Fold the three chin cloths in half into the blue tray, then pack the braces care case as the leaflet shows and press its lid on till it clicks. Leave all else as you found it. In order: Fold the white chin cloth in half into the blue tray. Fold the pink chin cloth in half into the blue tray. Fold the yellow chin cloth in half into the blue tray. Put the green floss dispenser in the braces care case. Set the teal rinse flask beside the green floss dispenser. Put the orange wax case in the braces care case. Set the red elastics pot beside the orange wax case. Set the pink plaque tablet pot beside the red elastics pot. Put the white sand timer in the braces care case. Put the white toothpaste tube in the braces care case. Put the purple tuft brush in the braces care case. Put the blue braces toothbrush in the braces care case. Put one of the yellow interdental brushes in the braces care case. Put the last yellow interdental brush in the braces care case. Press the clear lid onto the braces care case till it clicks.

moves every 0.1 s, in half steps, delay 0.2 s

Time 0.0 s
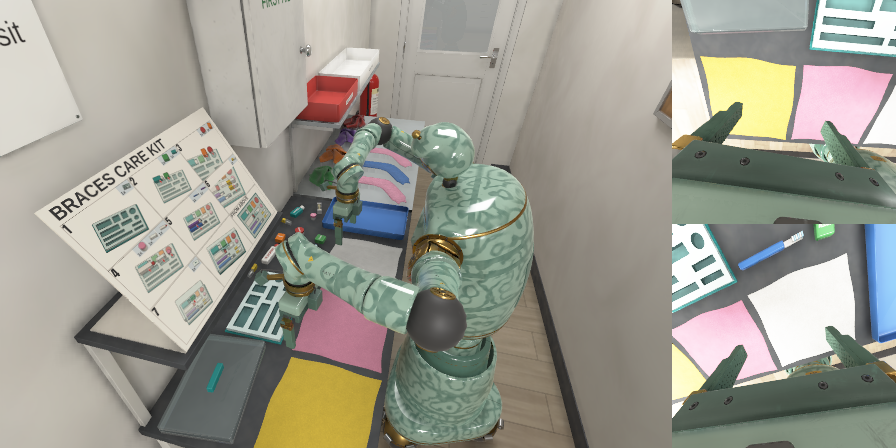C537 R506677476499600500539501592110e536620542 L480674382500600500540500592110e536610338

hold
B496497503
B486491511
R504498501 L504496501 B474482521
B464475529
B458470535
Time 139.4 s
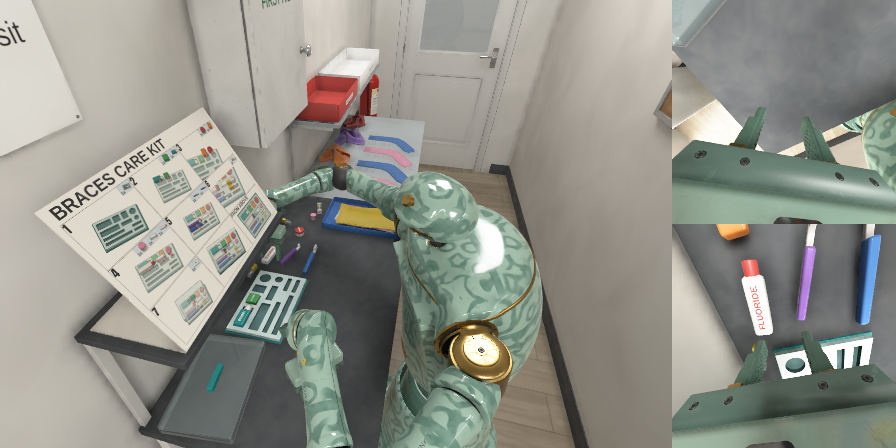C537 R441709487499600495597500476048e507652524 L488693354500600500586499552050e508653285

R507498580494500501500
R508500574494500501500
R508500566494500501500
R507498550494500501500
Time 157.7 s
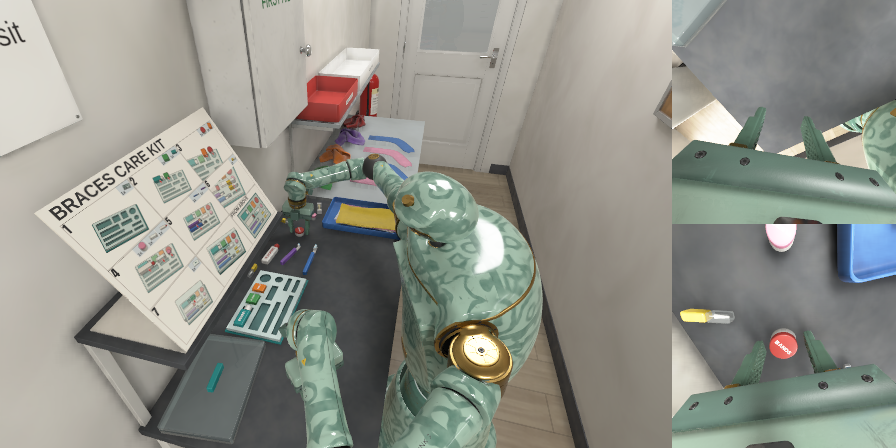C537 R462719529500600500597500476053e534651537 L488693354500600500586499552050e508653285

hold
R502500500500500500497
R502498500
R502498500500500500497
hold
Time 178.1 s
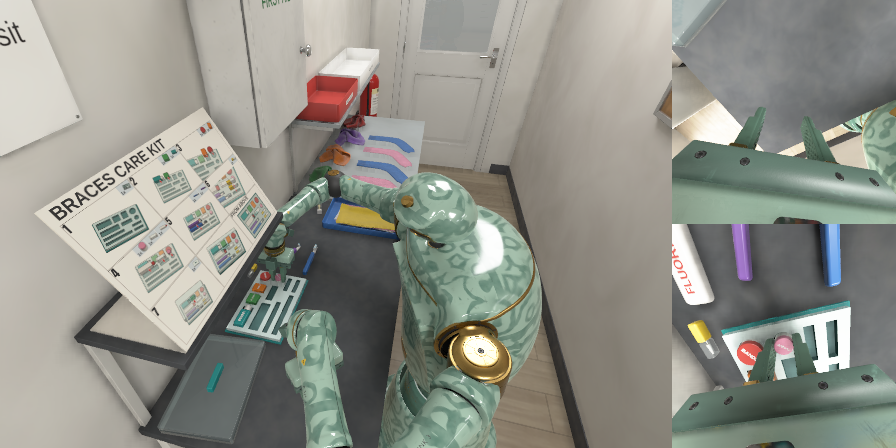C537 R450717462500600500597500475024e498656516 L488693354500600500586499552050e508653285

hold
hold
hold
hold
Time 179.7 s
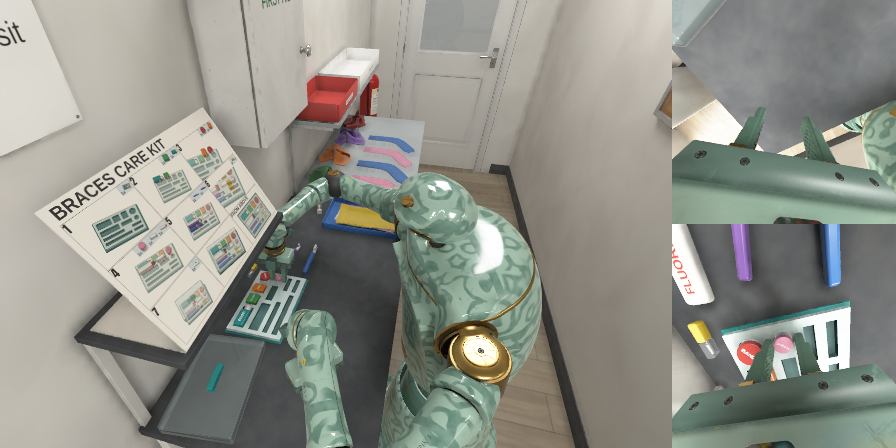C537 R450717462500600500597500475030e498656516 L488693354500600500586499552050e508653285

R500474500
R502484500
R502494500
hold
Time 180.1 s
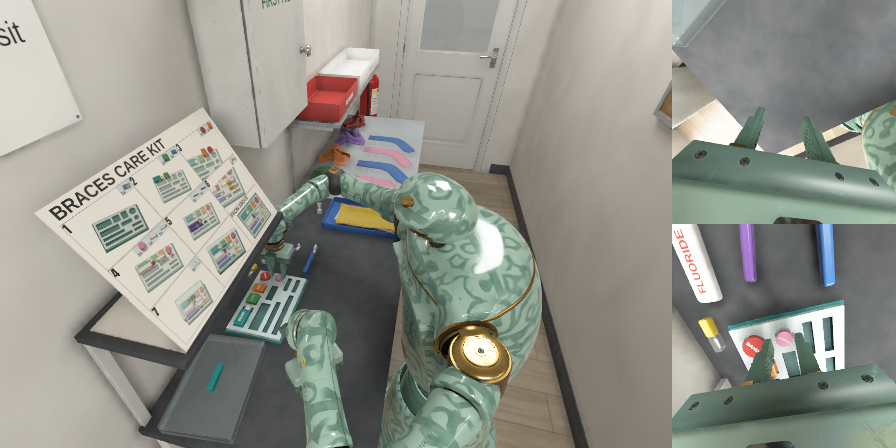C537 R450711462500600500597500475030e498653517 L488693354500600500586499552050e508653285

R500498500
R500498502500500500506
R505496513
R508496529
R514494546500498500500
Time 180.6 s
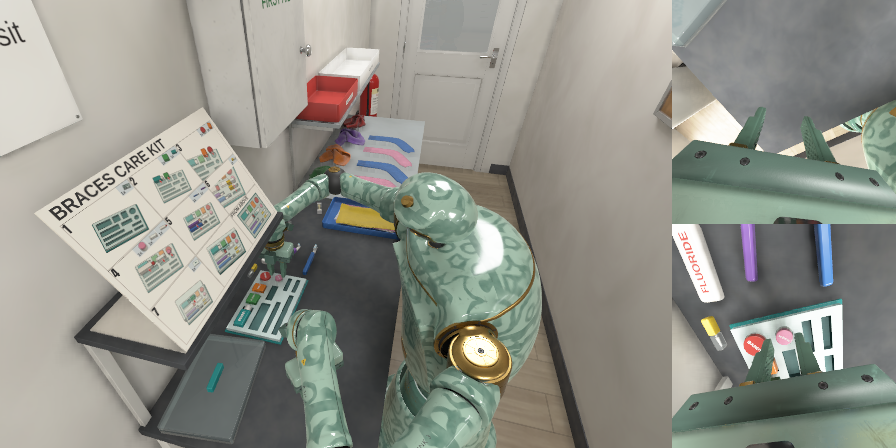C537 R450711463500600500597500475036e499653517 L488693354500600500586499552050e508653285

R517492558
R519492569
R523494575500498500500
R524494579500496500500
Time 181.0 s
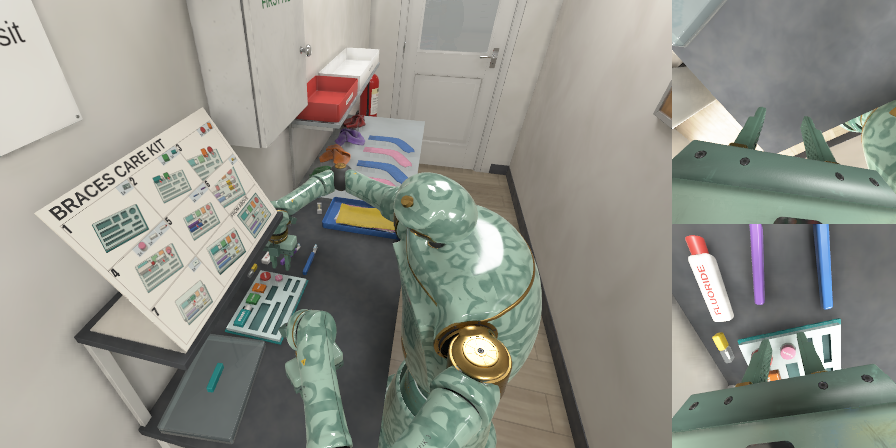C537 R453710473500600500597500476036e507652524 L488693354500600500586499552050e508653285

R524494579500496500500
R524496579500494500500
R524498579500492500500
R522496579500492500500
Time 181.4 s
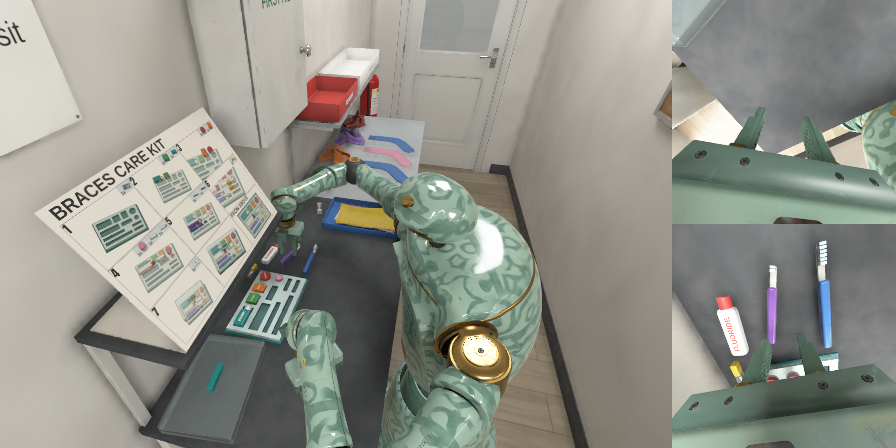C537 R458709491500600500598500478036e520650532 L488693354500600500586499552050e508653285

R522496579500494500500
R524496579502494500500
R524498579502492500500
R523498577500492500500
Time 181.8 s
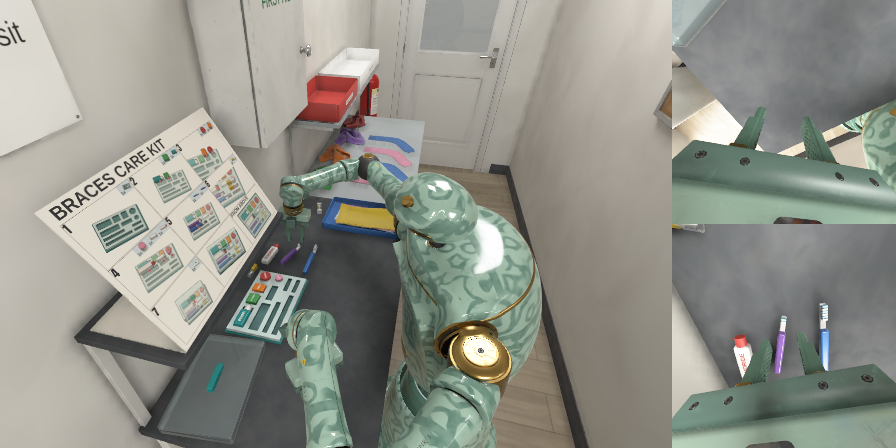C537 R463708508500600500599500484036e531650537 L488693354500600500586499552050e508653285

R524498579500492500500
R524498579500492500500
R524498579502492500500
R524498579502492500500
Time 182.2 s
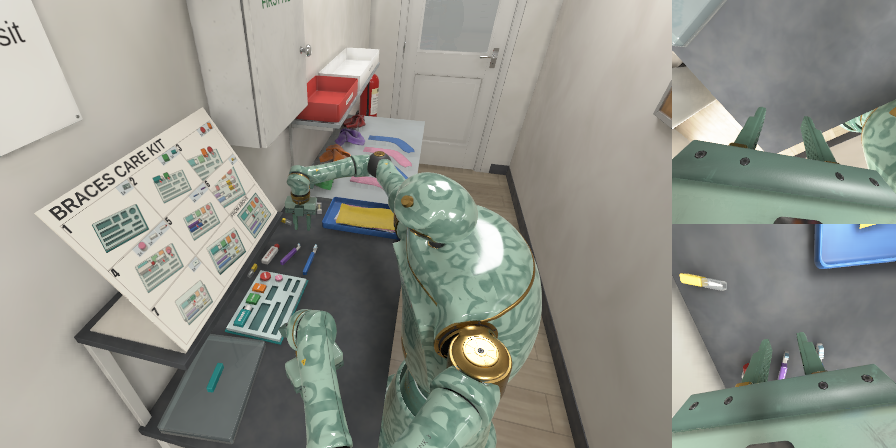C537 R468708525500600500600500490036e540649539 L488693354500600500586499552050e508653285

R524498579500492500500
R524498579500492500500
R524498579502494500500
R520498571502494500500
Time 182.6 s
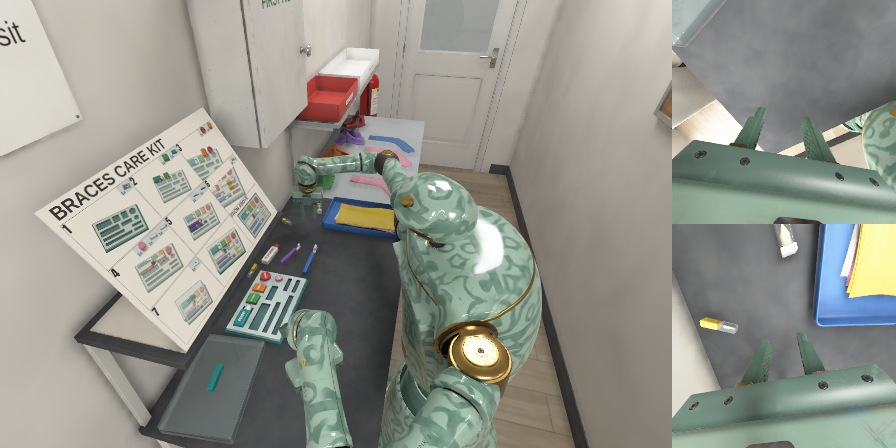C537 R473708543500600499600500496036e546648540 L488693354500600500586499552050e508653285

R518498564500494500500
R515500550500494502500
R512500536
R506498519
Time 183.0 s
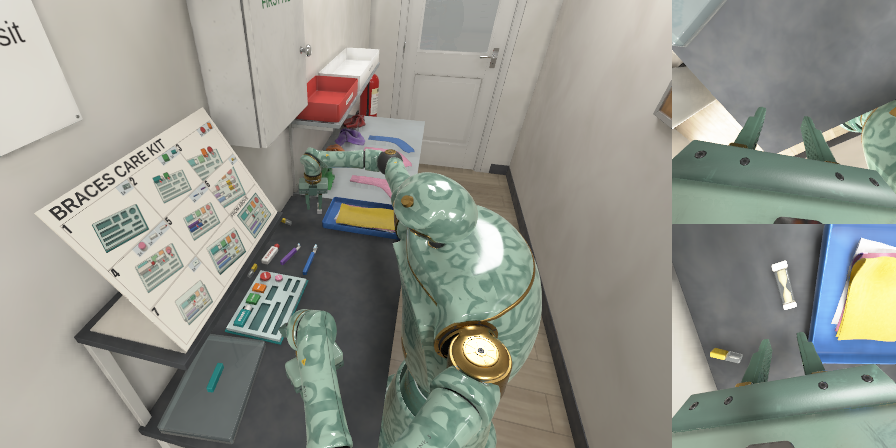C537 R477707558500600499600500501036e548648540 L488693354500600500586499552050e508653285

hold
hold
hold
hold
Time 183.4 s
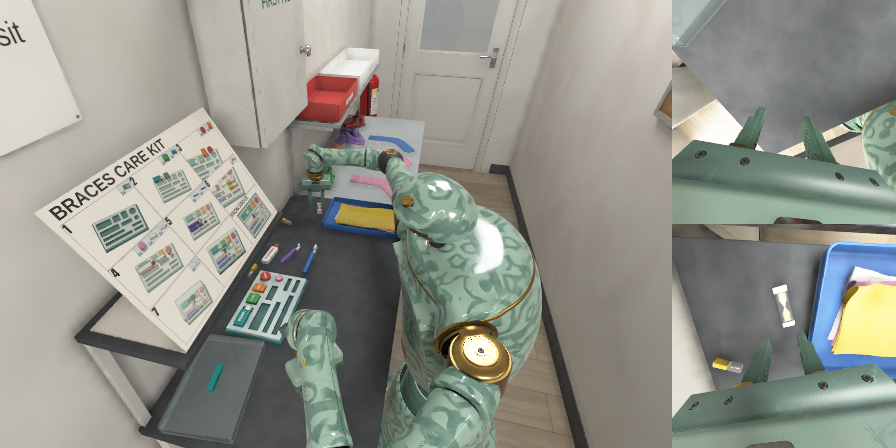C537 R478707561499600500600501502036e548648540 L488693354500600500586499552050e508653285

hold
R503500503
R504502509
R505502511
R502502510500498500500
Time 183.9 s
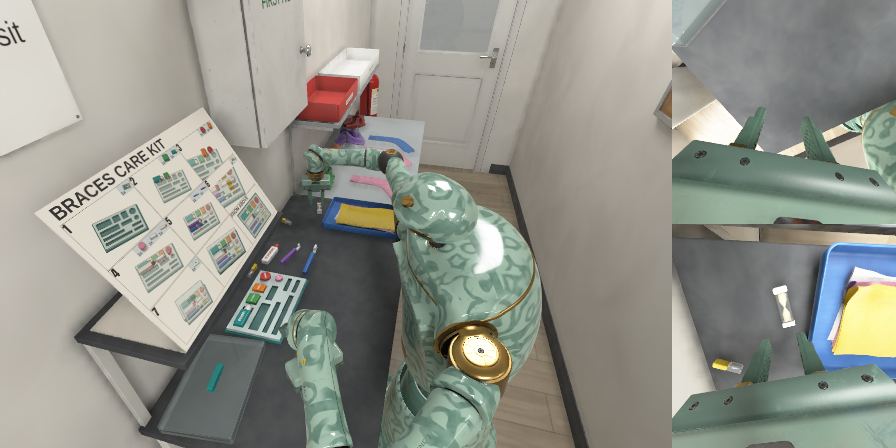C537 R479708562499600500600501502036e548648540 L488693354500600500586500552050e508653285

R502502510
R505502511
R505502511
R505504511
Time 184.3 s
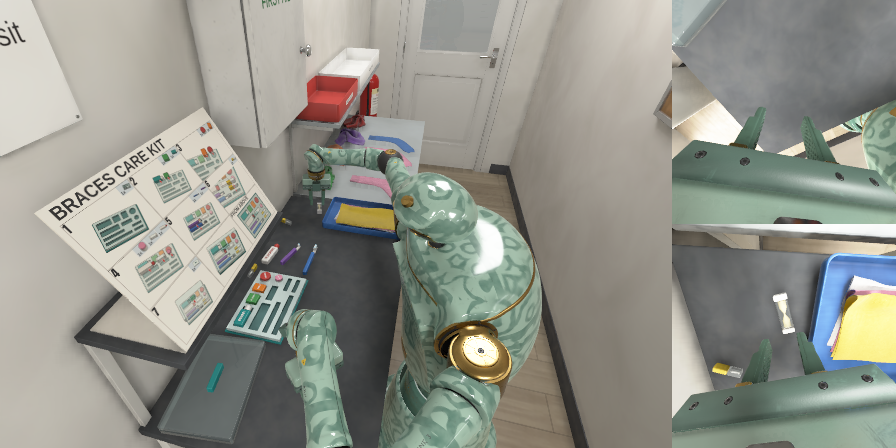C537 R479708564500600500600500503036e548648540 L488693354500600500586499552050e508653285

R502504510
R502504510
R504504509
R504504509500498498500
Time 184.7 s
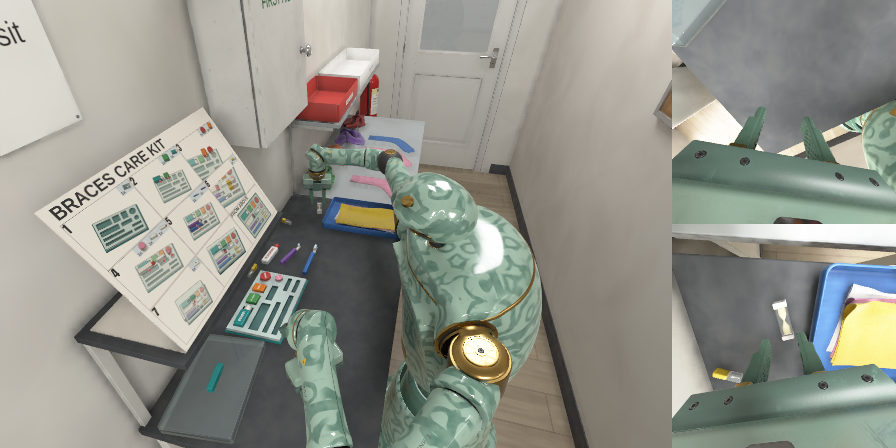C537 R480709567500600500600500503036e547648540 L488693354500600500586499552050e508653285

R504504509
R502506508
R504506507
R504506507
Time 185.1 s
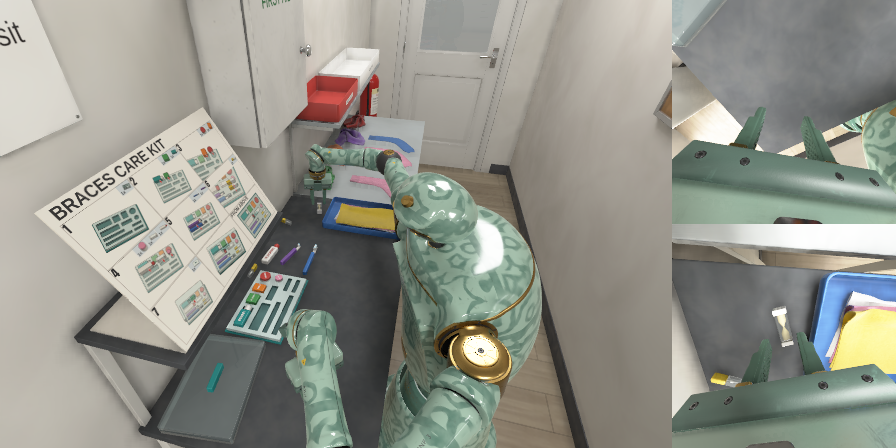C537 R480711569501600500600499504036e546648540 L488693354500600500586499552050e508653285

R501508506
R501510504
R503510503
R503510503500498500500
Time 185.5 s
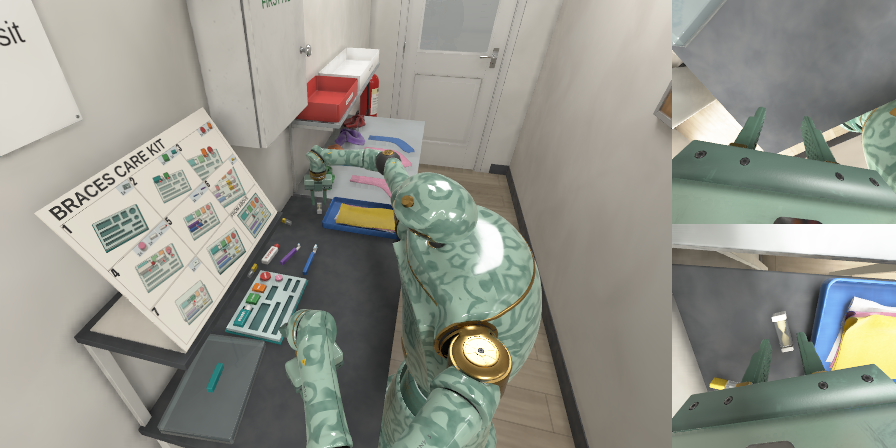C537 R481713570501600500600499504036e546649539 L488693354500600500586499552050e508653285

R502510502
R500510500
R500510500
R500510500
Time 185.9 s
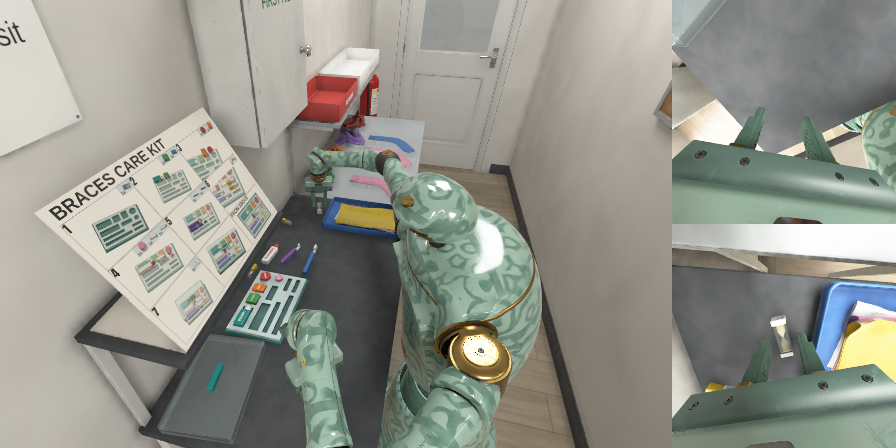C537 R481715570501600500600499505036e545649539 L488693354500600500586500552050e508653285

R502510500
R502510500
R502510500
R500506500
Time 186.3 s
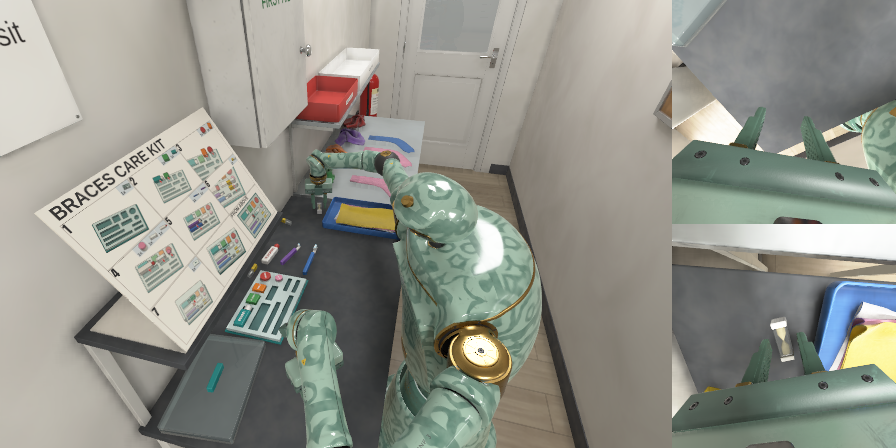C537 R481718570501600500600499505036e545649539 L488693354500600500586499552050e508653285

hold
hold
R502500500500500502497
hold
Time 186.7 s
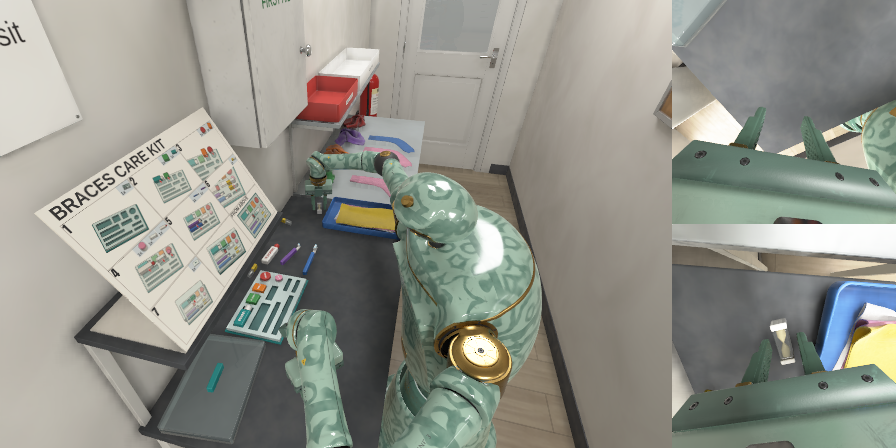C537 R481719570501600500600499505036e544649539 L488693354500600500586499552050e508653285

hold
R500498500500500500497
hold
R500498500500500500497
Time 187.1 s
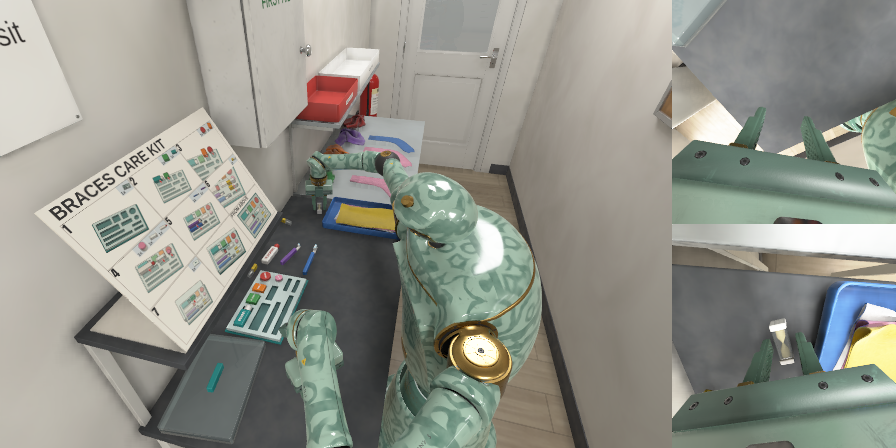C537 R481719570500600500600500505030e545649539 L488693354500600500586499552050e508653285

hold
R502498500500500500497
hold
R500500500500500500497
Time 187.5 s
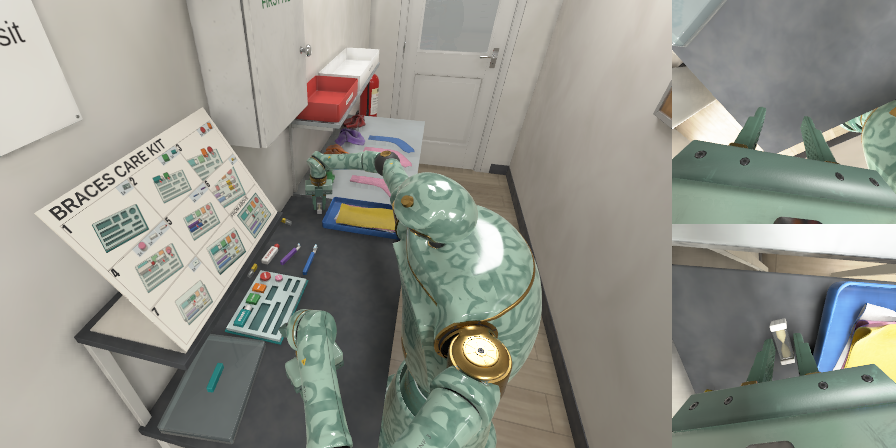C537 R481719570500600500600500505024e545649539 L488693354500600500586499552050e508653285

R500500500
R502500500500500500497
R502498500
hold
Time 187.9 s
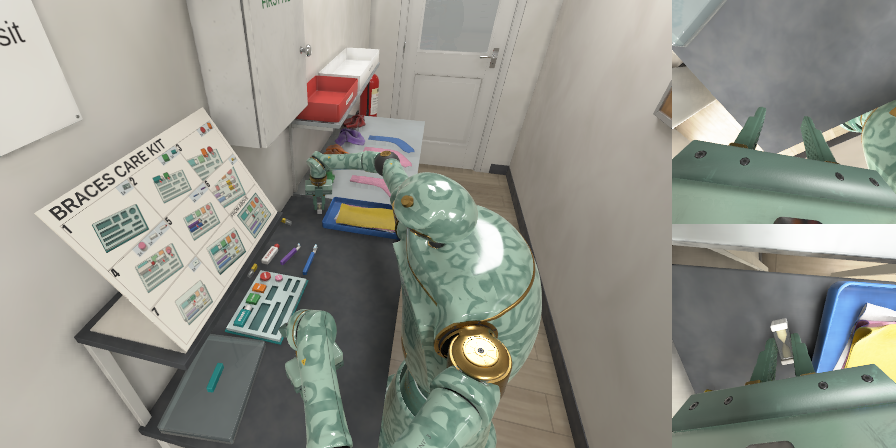C537 R481719570500600500600500505019e545649539 L488693354500600500586499552050e508653285

hold
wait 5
R500482498
R499464496500502500500
R500456490500504500500
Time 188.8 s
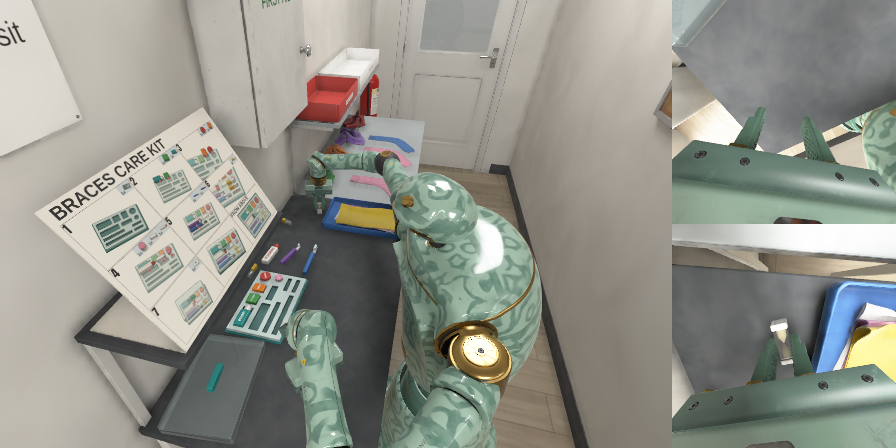C537 R481717570500600500600500505019e545649539 L488693354500600500586499552050e508653285

R499458484500506500500
R496474472500506500500
R493492461500506500500
R492498446500506498500
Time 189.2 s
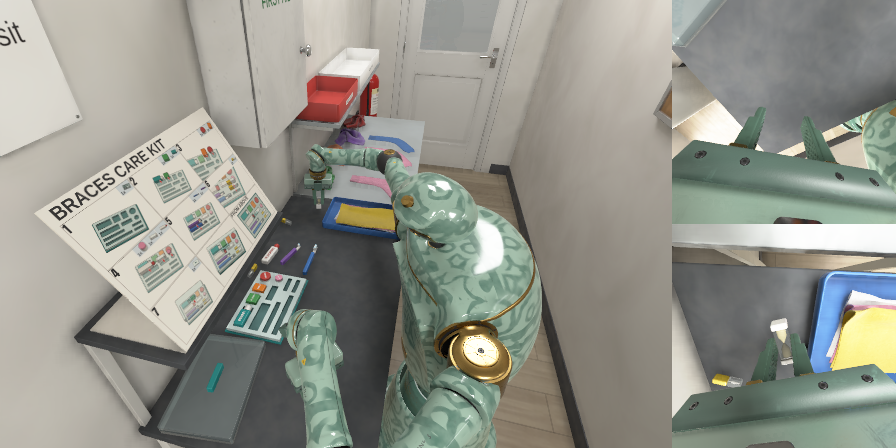C537 R480709567500600500600500501019e547648540 L488693354500600500586500552050e508653285

R490500437500508498500
R490500426500508500500
R488500417500506500500
R488498410500506500500
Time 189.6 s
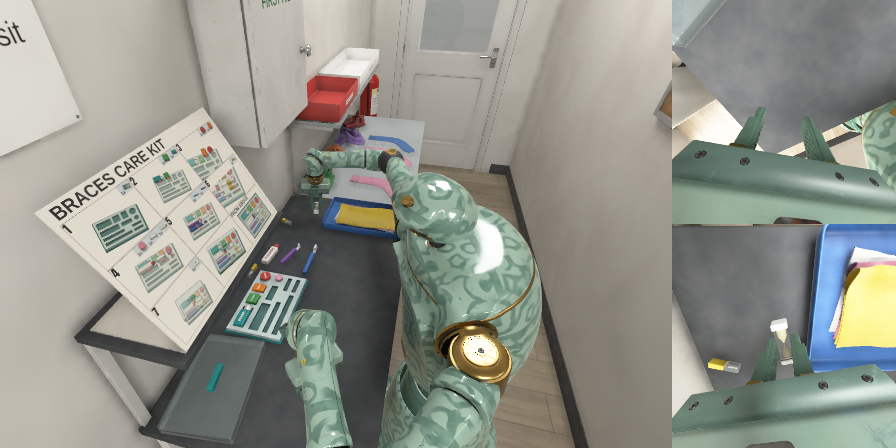C537 R478710553500600501600500495019e549648540 L488693354500600500586499552050e508653285

R487498405498506500500
R486500401498506500500
R484500399500508500500
R484498401500508500500
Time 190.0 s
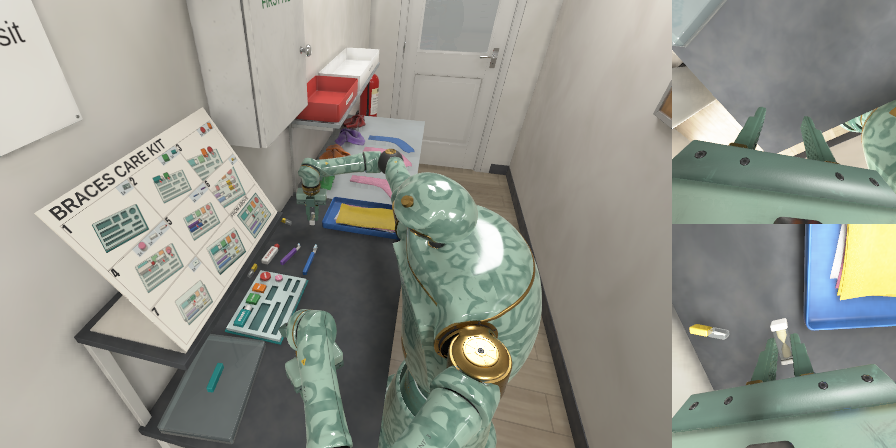C537 R475710533500600501600500491019e546648540 L488693354500600500586500552050e508653285

R484498401498506500500
R483500405498506498500
R484500409498506498500
R483500414500506500500e446504487
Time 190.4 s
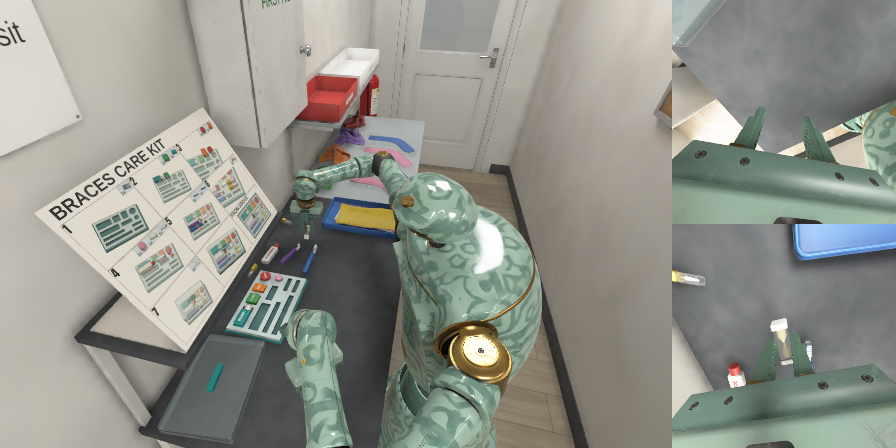C537 R471710511501600500599499485019e538650538 L488693354500600500586500552050e508653285

R484500418500506500500e448502485
R482500420
R484504419498504500500
R484504418
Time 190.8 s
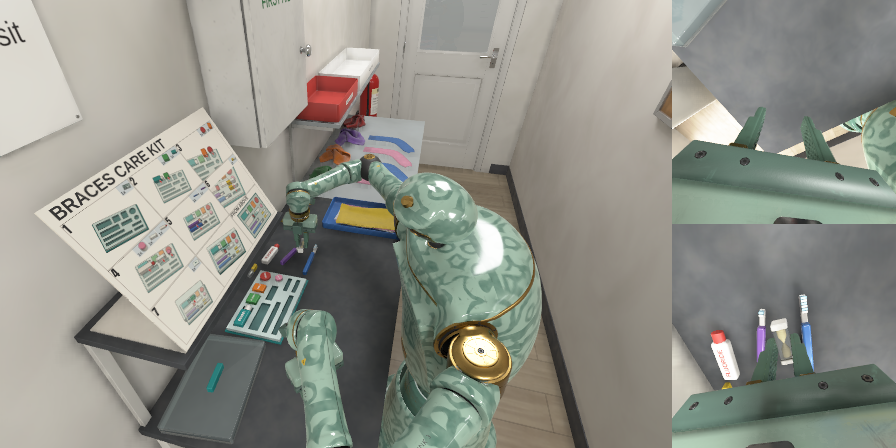C537 R467710493501600501598499481019e526651535 L488693354500600500586500552050e508653285

R482504420500504500500
R482504420500506500500
R482504420
R482504420498504502500
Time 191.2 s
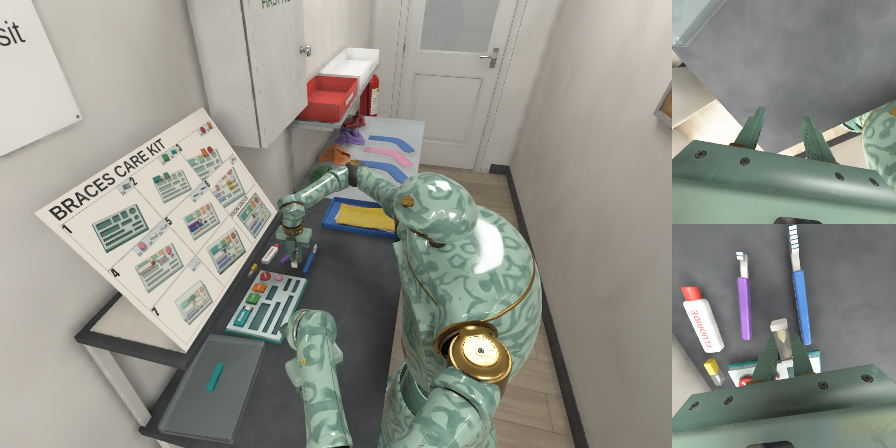C537 R463711475501600500597499478019e512654528 L488693354500600500586500552050e508653285

R480504420
R474502420500502500500
R466502421
R461502437
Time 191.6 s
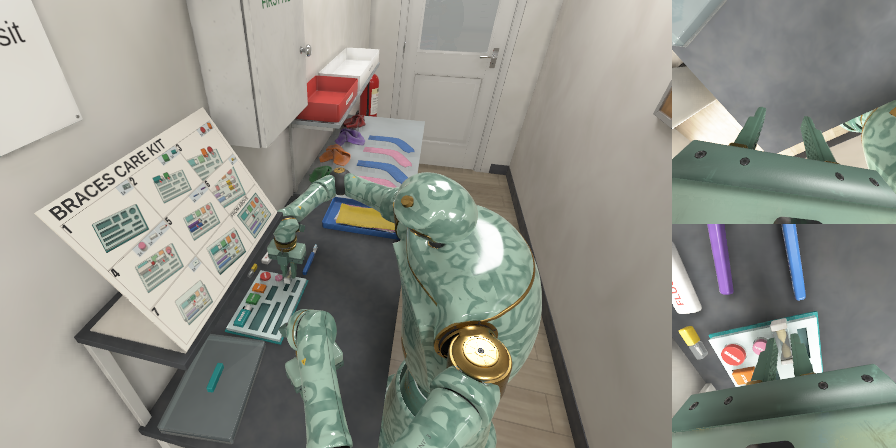C537 R458712458501600500597500476019e499657517 L488693354500600500586500552050e508653285

R460504460
R461502480
R466502493
R480500500
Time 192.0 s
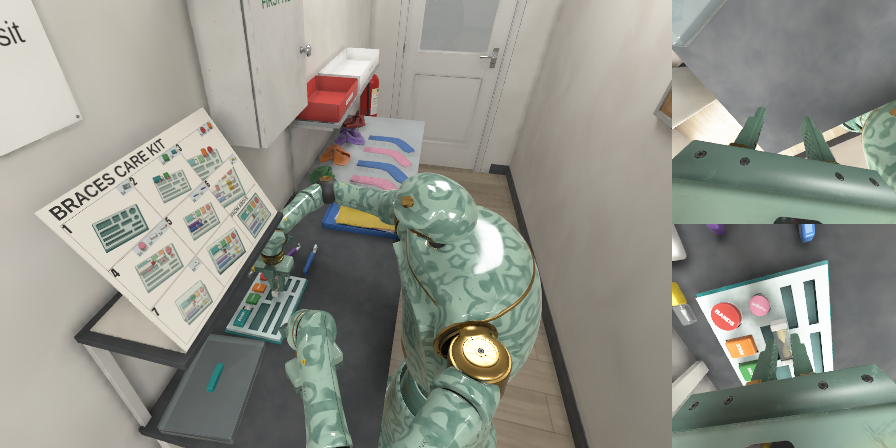C537 R449713448501600500597499475019e490658507 L488693354500600500586500552050e508653285

hold
R500498500
hold
hold
hold
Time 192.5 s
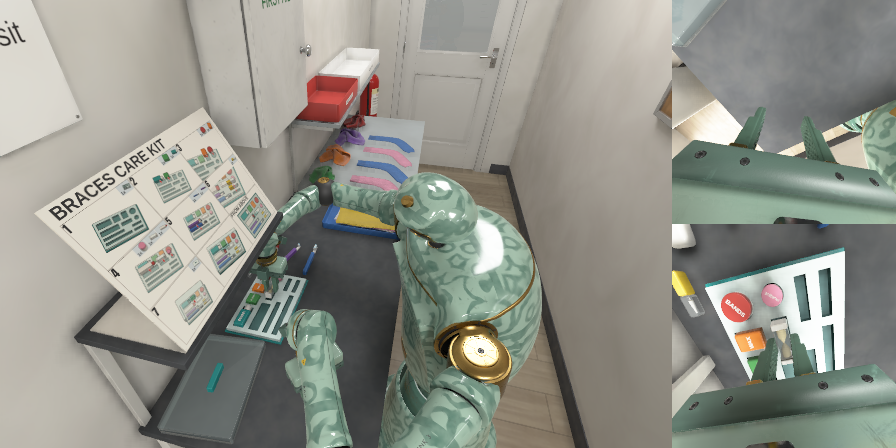C537 R447713448501600500597500475019e490657506 L488693354500600500586499552050e508653285

R502500502
R500504502500500502500
R500506500
R502504500
R502504500
R500504502
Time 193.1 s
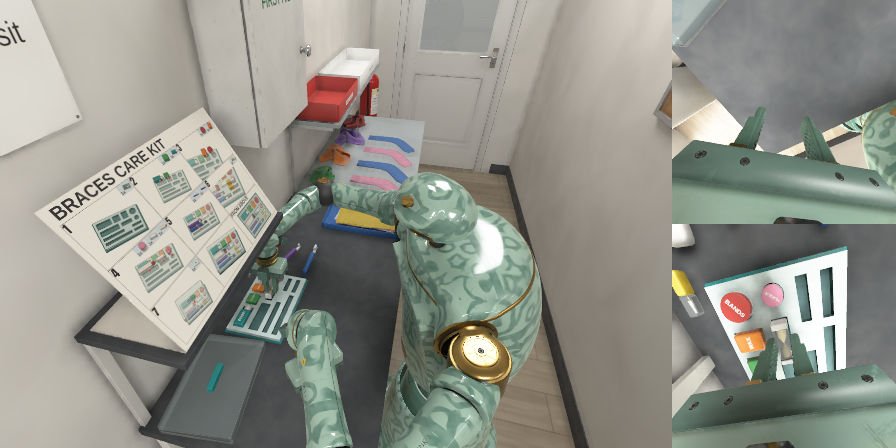C537 R446714448500600500597500476019e490658506 L488693354500600500586499552050e508653285

R500504502
R500506500
R502506500
R502506500
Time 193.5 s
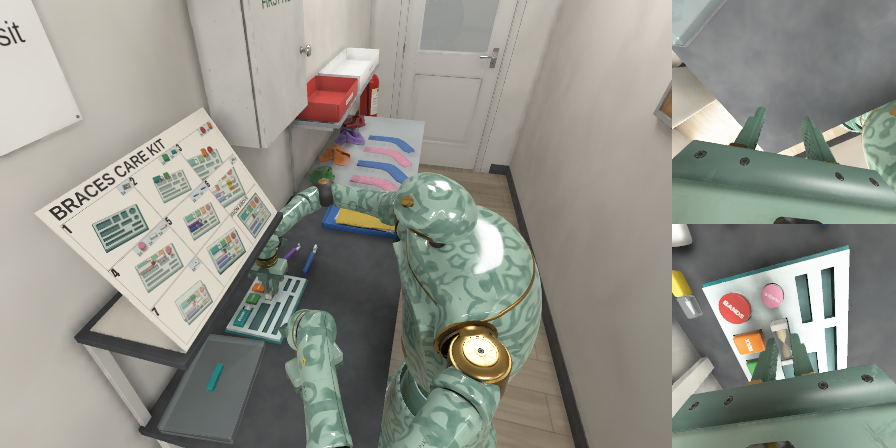C537 R446715448500600500597500475019e490659506 L488693354500600500586499552050e508653285

R500504500
R500504500
R502506500
R500498500
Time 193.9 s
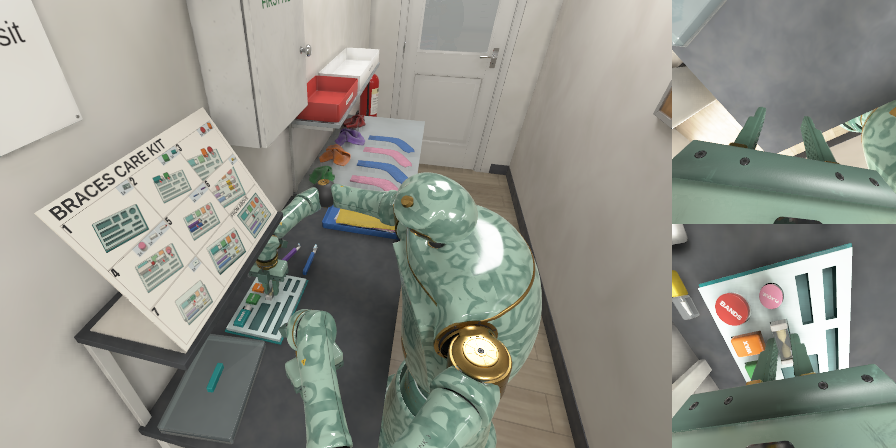C537 R446717448500600500597500475019e490659506 L488693354500600500586499552050e508653285

R502498500
hold
hold
hold
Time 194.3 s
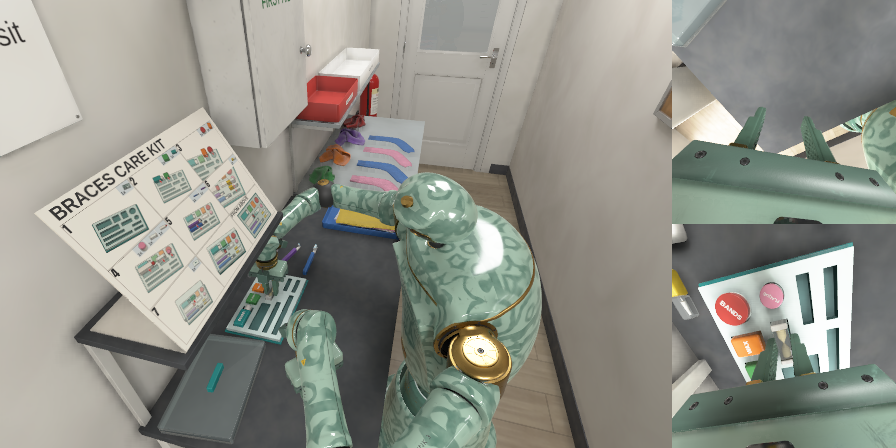C537 R446717448500600500597500476019e490659506 L488693354500600500586499552050e508653285

hold
R500500500500500500506
hold
hold
hold
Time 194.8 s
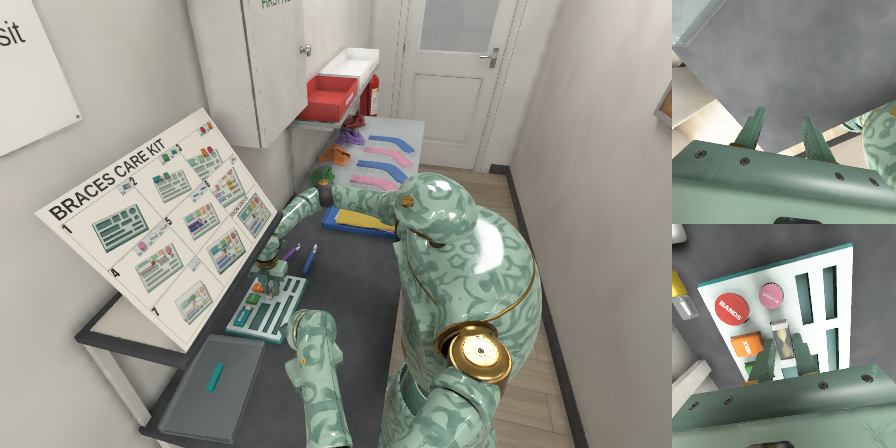C537 R446717448500600500597500475025e490659506 L488693354500600500586500552050e508653285

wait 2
R502488502
R502478502
R502474500
R502478500
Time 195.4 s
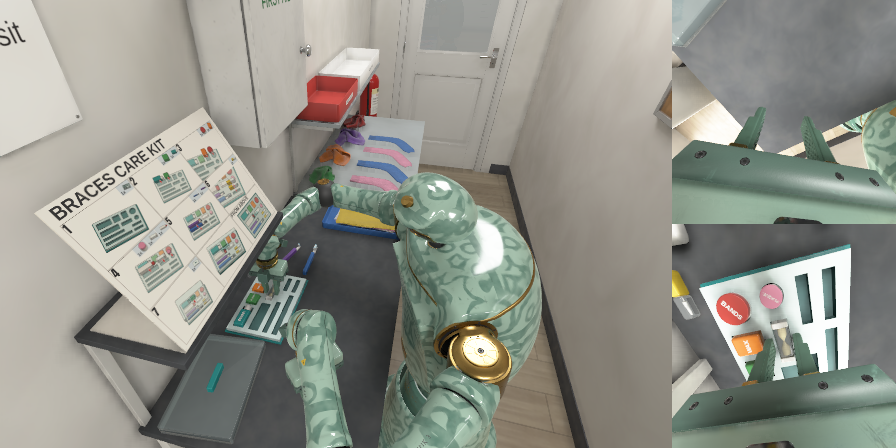C537 R447715448500600500597500476025e490658506 L488693354500600500586499552050e508653285

R500486500
hold
hold
hold
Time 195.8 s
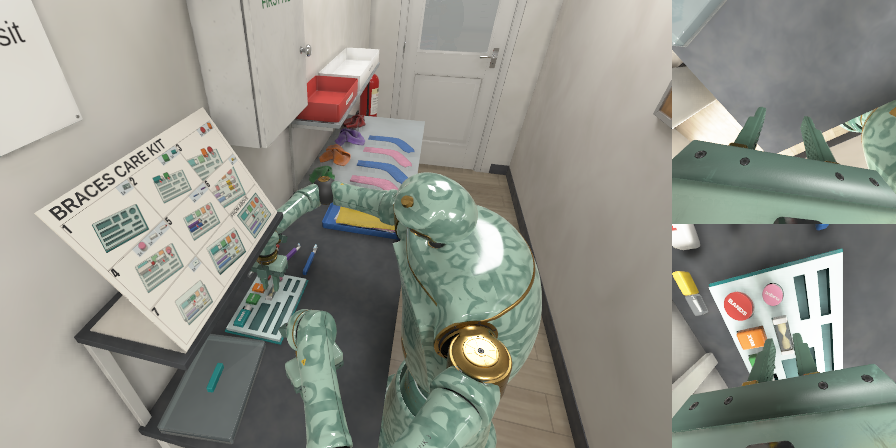C537 R447712448500600500597500475025e490656506 L488693354500600500586499552050e508653285

R503498514500500500519
R504498528
R506498544498502500500
R504500556
R500498566500504500500
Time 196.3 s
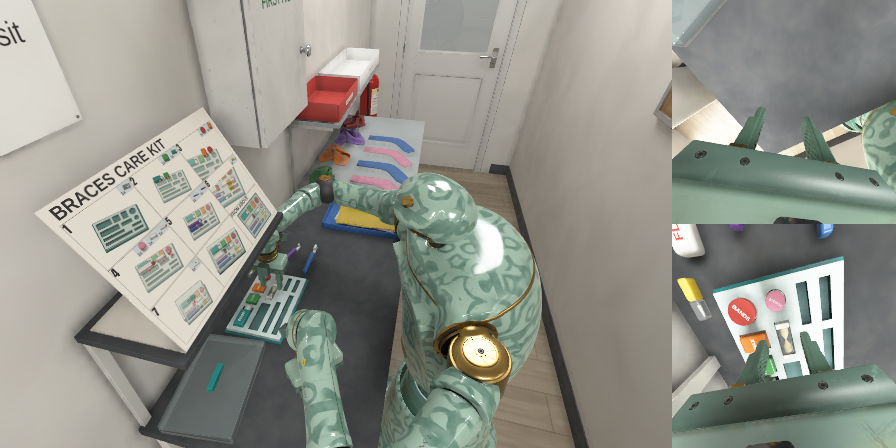C537 R447711452500600500597500475044e493656510 L488693354500600500586499552050e508653285

R497498570
R494496573500504500500
R491496572500506498500
R485494571500508500500
